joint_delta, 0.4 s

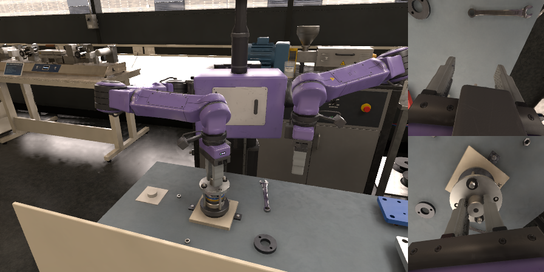R joints 104 38 84 115 -45 -106 -11, 420 -82 126, 0 0 -100, -86 -51 0, 27. L joints 131 49 63 123 -34 -99 -9, 397 157 171, 0 0 -100, -97 26 0, 70. Torso joints 720. Base. Camera 1064 -57 557, -91 -7 -41, -7 100 -2

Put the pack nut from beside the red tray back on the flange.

R505500502501508496498512 B500500500
